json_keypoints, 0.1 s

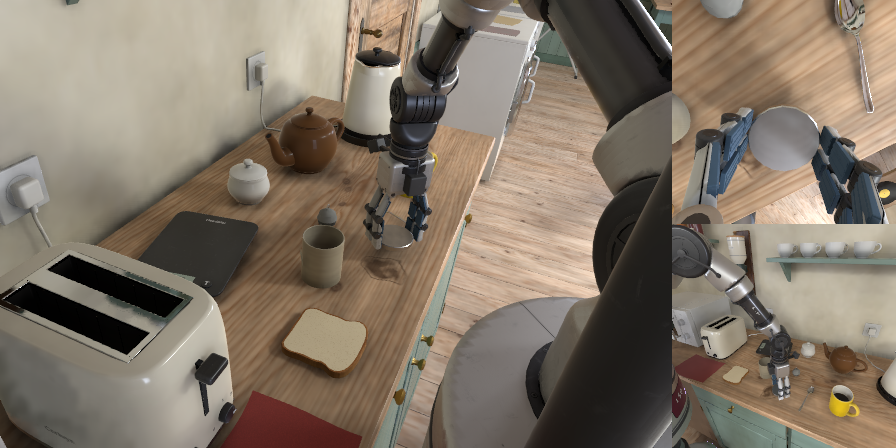R 544 -73 52, 0 0 -100, 0 -100 0, 73. Camera -114 351 587, 75 -34 -57, -37 -93 7
{"arm": {"points": [543.9, -73.2, 171.9, 544.3, -26.9, 51.8, 544.3, -119.7, 51.9]}}

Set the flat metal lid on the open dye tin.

{"arm": {"points": [543.7, -66.6, 218.9, 543.7, -27.7, 98.9, 543.7, -105.5, 98.9]}}
